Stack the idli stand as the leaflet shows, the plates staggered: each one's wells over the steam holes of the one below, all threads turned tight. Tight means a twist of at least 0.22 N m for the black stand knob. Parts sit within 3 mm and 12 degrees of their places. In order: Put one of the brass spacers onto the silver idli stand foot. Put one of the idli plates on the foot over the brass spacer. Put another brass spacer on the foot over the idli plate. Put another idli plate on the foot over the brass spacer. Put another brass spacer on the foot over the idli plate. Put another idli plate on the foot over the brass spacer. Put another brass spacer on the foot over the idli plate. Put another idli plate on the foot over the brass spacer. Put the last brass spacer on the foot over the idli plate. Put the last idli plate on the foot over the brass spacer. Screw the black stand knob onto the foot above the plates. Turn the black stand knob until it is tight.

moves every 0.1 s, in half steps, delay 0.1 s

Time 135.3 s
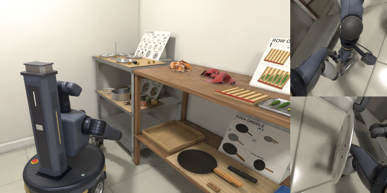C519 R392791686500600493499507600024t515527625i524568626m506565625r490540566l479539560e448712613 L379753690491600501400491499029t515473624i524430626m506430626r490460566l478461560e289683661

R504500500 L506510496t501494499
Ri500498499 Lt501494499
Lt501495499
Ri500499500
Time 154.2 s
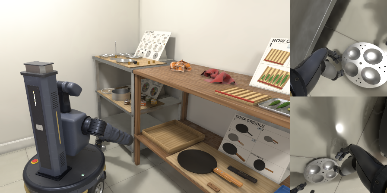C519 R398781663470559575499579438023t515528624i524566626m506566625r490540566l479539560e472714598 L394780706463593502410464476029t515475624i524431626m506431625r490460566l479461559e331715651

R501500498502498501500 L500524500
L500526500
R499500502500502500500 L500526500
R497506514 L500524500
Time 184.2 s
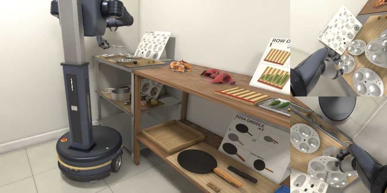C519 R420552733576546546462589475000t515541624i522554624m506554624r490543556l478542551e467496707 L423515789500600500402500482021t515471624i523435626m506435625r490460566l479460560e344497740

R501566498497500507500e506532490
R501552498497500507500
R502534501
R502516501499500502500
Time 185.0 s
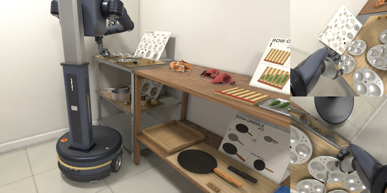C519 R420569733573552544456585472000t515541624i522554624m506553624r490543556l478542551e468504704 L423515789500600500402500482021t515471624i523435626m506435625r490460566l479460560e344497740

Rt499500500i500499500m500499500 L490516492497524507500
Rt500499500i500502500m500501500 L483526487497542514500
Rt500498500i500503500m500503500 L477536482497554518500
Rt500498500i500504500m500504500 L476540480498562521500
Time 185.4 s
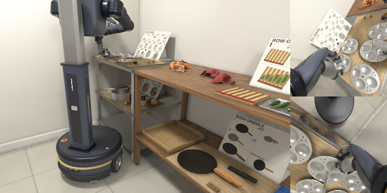C519 R420569733573552544456585471001t515539624i522556624m507555624r490543556l478542551e468504704 L420520787492600499400492505023t515472624i524435626m506434625r490460566l479460560e346496740

R499500497t500491499i500509500m500509500r500499502l500499501 L474542479500566522500
R483498487t500485500i500513501m500514501r500498506l501497503 L473542477504568523500
R464496476i501510501r500498506l501498505e475520499 L471542476508568523500e515490501
R452480469497502501500r500498504e468534494 L469542475509568521500e499492502
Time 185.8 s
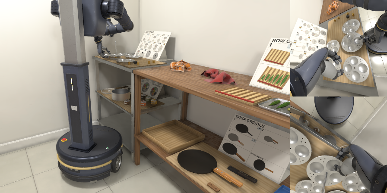C519 R418569732573552544456585471024t515528624i522567625m507567625r490541559l478540553e467505704 L414529782477597509418476552023t515472624i524434626m506434625r490460566l479460560e353494740

R456460464497504503500r500500504l500500502e474526494 L467544474512568520500e491504501
R504434461491510507500l500500503e524490499 L468546473514570518500
R560416461482516514500r500501503e580438505 L468546473515570517500
R597414465478520519500i500501500r500500502e618398499 L469544475518568514500
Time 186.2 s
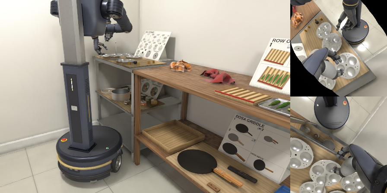C519 R414558723572558537451581469032t515523624i523570625m507570625r490540564l478539557e465508703 L406539778474591532460459582023t515472624i524434626m506434625r490460566l479460560e350495740

R610418465475524520500l500500502e633400476 L470544473519568512500
R615426463474528524500e639436446 L465544474521568508500
R618436460473530526500 L461544474521568506500
R627452459475532527500 L460544476522568504500
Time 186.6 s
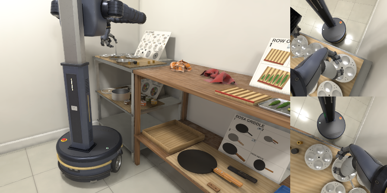C519 R438542714565575513432565466032t515523624i523571625m507571625r490540566l478539559e493490698 L399549773491582556509444582023t515472624i524434626m507434625r490460566l479460560e339500739

R634470457476534529500 L462544477522570500500
R635492456475534531500 L462546477521570495500
R632512457478534530500 L461546479519570495500
R630532458480534529500 L460542480518568492500
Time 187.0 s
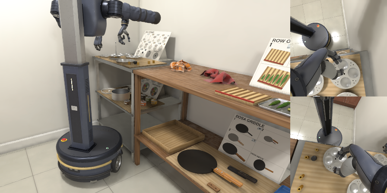C519 R466538704545588484412541476032t515523624i523571625m507571625r490540566l478539560e520489671 L392559768526571565547432556023t515472624i524434626m507434625r490460566l479460560e321503735

R625550458482534530500e547500372 L463538484517562489500
R618566460487532529500e528506393 L472530489512548492500
R612574464487532527500 L483520494508532495500
R608578464488530525500 L493512497503516497500
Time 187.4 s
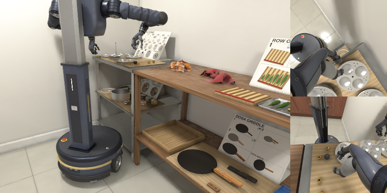C519 R492550694518592465402517496032t515523624i523571625m507571625r490540566l478539560e531491644 L386566765556562556559424525023t515472624i524434626m507434625r490460566l479460560e303503727

R598576467491528522500
R574558475495522518500
R547536484498514512500
R523518492
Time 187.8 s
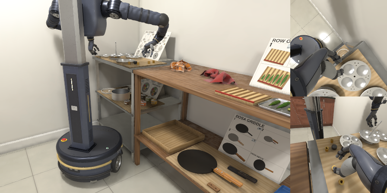C519 R510564687495591458401501515032t515523624i523571625m507571625r490540566l478539560e532494634 L386567765559561554560423522023t515472624i524434626m507434625r490460566l479460560e300503725

R505506498500502500500
hold
R500500500
hold
hold
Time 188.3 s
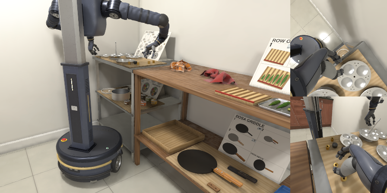C519 R512566686493591458401500517032t515523624i523571625m507571625r490540566l478539560e532495634 L386567765559561554560423522023t515472624i524434626m507434625r490460566l479460560e300503725

R498520499
R498540499
R500546500
R500540500
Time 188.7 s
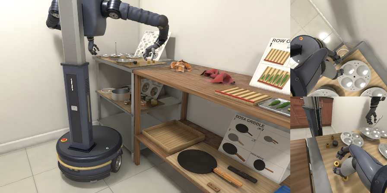C519 R512572686493591458401500517032t515523624i523571625m507571625r490540566l478539560e531497635 L386567765559561554560423522023t515472624i524434626m507434625r490460566l479460560e300503725

R500524500
hold
hold
hold
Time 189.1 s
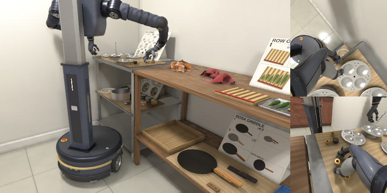C519 R512576686493591458401500517032t515523624i523571625m507570625r490540566l478539560e530500636 L386567765559561554560423522023t515472624i524434626m507434625r490460566l479460560e300503725

R500498500500498500500t500504500i500497500m500496500
Rt500505500i500490500m500495500
Rt500505500m500495500
Rt500504500i500495500m500495500
R500500500t500504500i500498500m500495500
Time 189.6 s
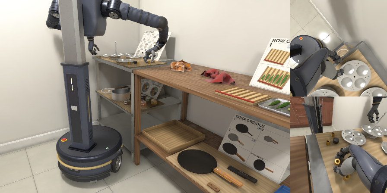C519 R512576686493591458401500516022t515527624i523563625m507566625r490540566l478539560e530500636 L386567765559561554560423522023t515472624i524434626m507434625r490460566l479460560e300503725

Rt500504500
Rt500502499
R500496500t501512496i499493498m499494497r500500498l501500498
R500478500t502521492i498489496m499490495r500500497
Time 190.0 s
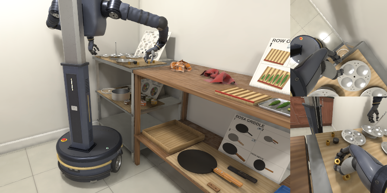C519 R512576686493591458401500516016t515531624i524561625m507562626r490540566l478539560e530500637 L386567765559561554560423522023t515472624i524434626m507434625r490460566l479460560e300503725

R497458503500502500500t502521493i498488496m499490495l501501497
R481446516500508500500t502519493r500500497
R462440532500514500500r500500497l501500498
R436444555500522500500t503518494i499490496m500491496l500500498e502484511
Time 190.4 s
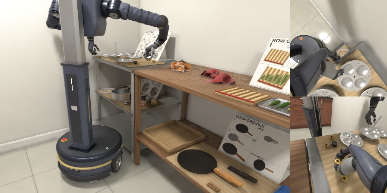C519 R510568688492591459402500518012t514533623i523560625m506560624r490540563l479540557e531497635 L386567765559561554560423522023t515472624i524434626m507434625r490460566l479460560e300503725

R416450573499530502500t502516495m500492497r500500497l500500498
R410452579499534502500t502515495i499491497m500493497l500500498
R408452578500534500500t502514496i498492498r500501497l500501498
R407452580500534500500t502513496i498493498m500494498l500501498
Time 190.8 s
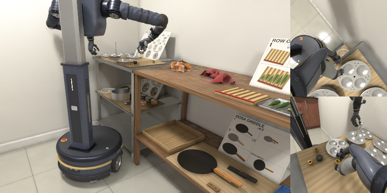C519 R493556702484590460408500538012t514533624i524560625m506560625r490540559l479540554e531495639 L386567765559561554560423522023t515472624i524434626m507434625r490460566l479460560e300503725

R408454578500534500500t502511497m500495498r500501498l500501498e491496546
R407454580502534501500t502510497i499493498r500501498e489492550
R407454580502534501500t501509497i499494498m500496498l500501499
R407454580500536500500t501509498r499501499
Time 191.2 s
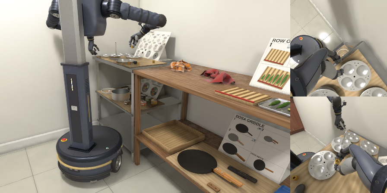C519 R472546720474590466420500560012t515532624i523560625m506560625r490541557l478541552e529495650 L386567765559561554560423522023t515472624i524434626m507434625r490460566l479460560e300503725

R410454579500536500500t501508498i499495498m500497499r499502499
R411456575502532501500t501509498
R418460569503530499500t501510497r500501500e470480566
R437470553503524499500e476478551
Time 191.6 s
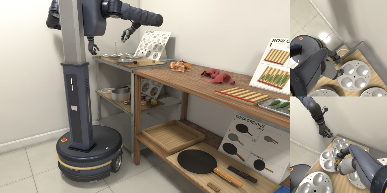C519 R452536738466590473438501579013t515532624i523560625m506560625r490543556l478542551e524494664 L386567765559561554560423522023t515472624i524434626m507434625r490460566l479460560e300503725

R460480536502516501500
R483490517500508500500
R496496505
hold
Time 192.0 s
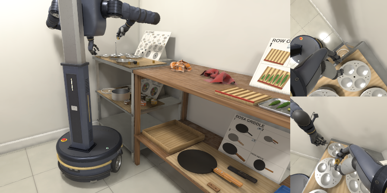C519 R442531746464590477449501586013t515532624i523560625m506560625r490543556l478542551e519490672 L386567765559561554560423522023t515472624i524434626m507434625r490460566l479460560e300503725

R500500500
hold
hold
R486502492504502500500
R472502483508502497500
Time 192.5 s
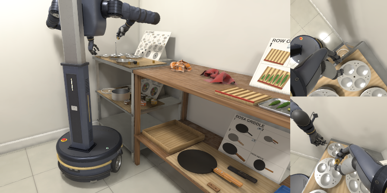C519 R441531747464591478449500586013t515532624i523560625m506560625r490543556l478542551e519490672 L386567765559561554560423522023t515472624i524434626m507434625r490460566l479460560e300503725

R471506480i499493498m500496498
R475508486503500497500
R486512492
R497516497
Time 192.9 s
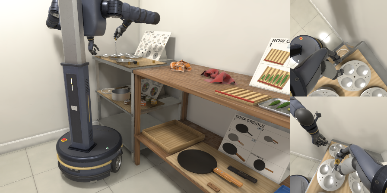C519 R435533743466592482449498586013t515532624i523560625m506560625r490543556l478542551e519491672 L386567765559561554560423522023t515472624i524434626m507434625r490460566l479460560e300503725

R501518498
R500522500
R500540500
R500560500e496522499
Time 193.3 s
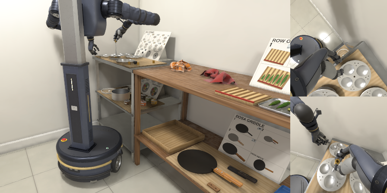C519 R435537743466592482449498586013t515532624i523560625m506560625r490543556l478542551e519492672 L386567765559561554560423522023t515472624i524434626m507434625r490460566l479460560e300503725

R500580500e494530498
R500590500e490538498
R500586500e490536498
R500572500
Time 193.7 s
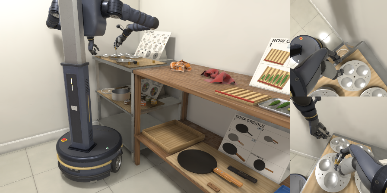C519 R435555743466592482449498586013t515532624i523560625m506560625r490543556l478542551e517499672 L386567765559561554560423522023t515472624i524434626m507434625r490460566l479460560e300503725

R500552500
R501534498
R501516498
hold
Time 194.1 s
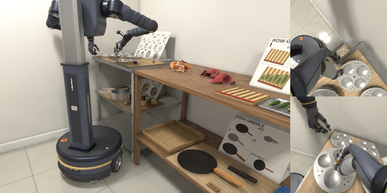C519 R435566743466592482449498586013t515532624i523560625m506560625r490543556l478542551e515505672 L386567765559561554560423522023t515472624i524434626m507434625r490460566l479460560e300503725

hold
Rt500508498i500495498m500497499
R499500502500498500500t500503500i500498500m500499500
R500500500500500500500t500499500i500501500m500501500
R502498501t500498500i499502500m500502500
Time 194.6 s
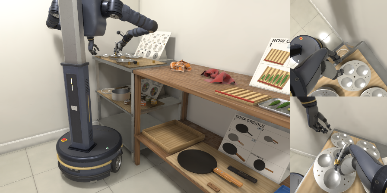C519 R435566743466592482449498586014t514531624i524560625m506560625r490543556l478542551e515505672 L386567765559561554560423522023t515472624i524434626m507434625r490460566l479460560e300503725

R512486507t500497500i499504500m500503500
R523468518t500496500i500504500m500504500
R531450537503494497500t500496500i500506500m500506500r500498504l501498502
R526444561505486491500r500499503l500499503
